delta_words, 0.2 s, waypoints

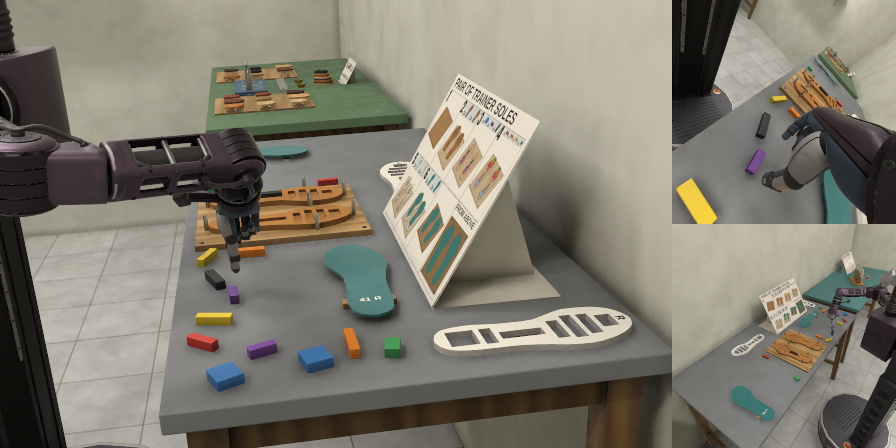R -177 432 1062, 0 100 0, -21 0 98, 34, tips 13 7 104, 13 71 105, 5 36 62, -8 34 55, -18 33 50. Base. Camera 502, -2 34 94, 100 5 0

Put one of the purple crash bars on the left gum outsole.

R left 2 down 11 away 1 close 1t500500500i499501500m500500500r500500500l500500500 B500500500
